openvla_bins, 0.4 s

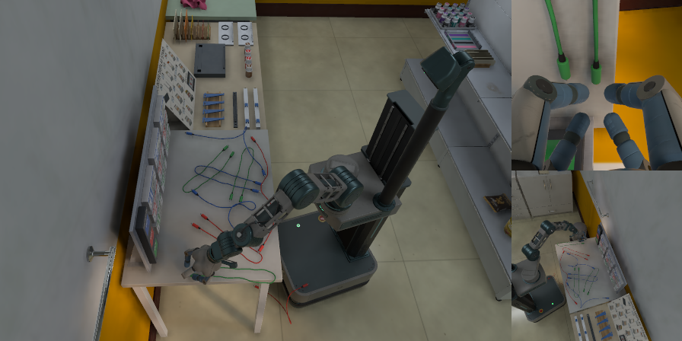R -234 364 1394, -58 49 65, -59 30 -75, 31, tips 0 -25 157, 25 0 157, 0 25 157, -25 0 157. Base. Camera 2189, 4 -61 -79

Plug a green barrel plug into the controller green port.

125 140 145 128 121 134 50 128 128 128 128 128 128 128 128 128 128 128 128 128 128 128
